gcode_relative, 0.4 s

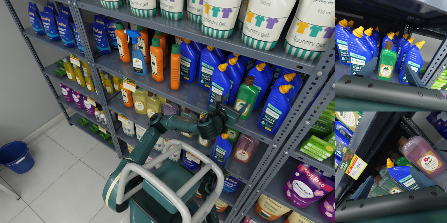R 511 -2 236, 99 11 5, 12 -80 -59, 100. L 517 -1 606, 99 -13 -6, -13 -99 -1, 74. Base. Camera -144 -125 1168, 58 40 -71, 57 -82 -1

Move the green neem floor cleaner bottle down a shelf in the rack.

T2 G91 G1 X20.1 Y2.7 Z3.1 A0.1 B0.0 C-0.5 S74.0
